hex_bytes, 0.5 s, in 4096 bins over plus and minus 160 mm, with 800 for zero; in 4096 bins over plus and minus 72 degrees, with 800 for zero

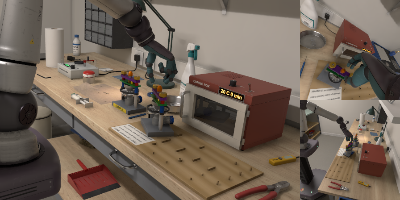R 50 261 1034, 0 100 0, 98 0 21, 30, tips 15 24 124, 24 69 125, 6 69 125, -10 40 66, -21 39 60. Base. Camera 456, 2 31 95, 100 -7 0

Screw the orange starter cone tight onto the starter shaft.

800800800800800800B3F8017EF81480081380A80081680A8017FF8107F4801806800800800
